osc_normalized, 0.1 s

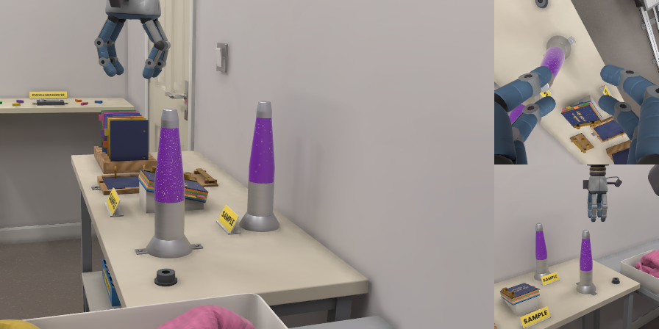R 710 9 355, 0 3 -100, -87 50 2, 50, tips 19 -33 147, 18 33 146, -18 32 147, -18 -33 147. Camera 521 -1115 439, 34 91 -22, 94 -34 4

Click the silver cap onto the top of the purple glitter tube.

done
